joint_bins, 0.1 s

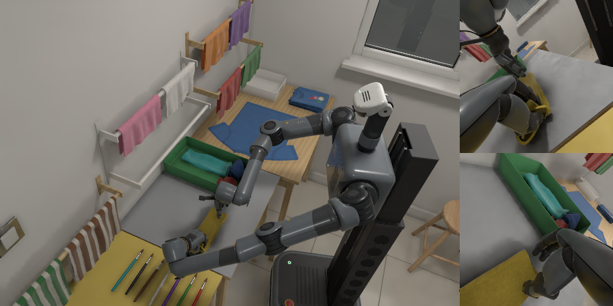R joints 70 16 -80 80 64 -107 162, 543 19 46, -1 13 -99, 8 -99 -14, 50, tips 17 13 124, 27 80 124, 6 80 125, -16 80 121. L joints 64 33 -100 18 -21 91 49, 597 204 20, -8 -20 -98, 38 90 -21, 1, tips 18 -43 120, 25 -61 124, 6 -61 124, -13 -57 121. Torso joints 618. Base. Camera 465 1039 1346, 4 -73 -68, -99 -12 7

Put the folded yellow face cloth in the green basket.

127 127 127 125 127 130 127 133 128 128 128 128 128 128 128 128 128 128 128 128 128 128 128 128 128 128 128 0 128 128 128 128 128 128 128 128 128 128 128 128 128 128 128 128
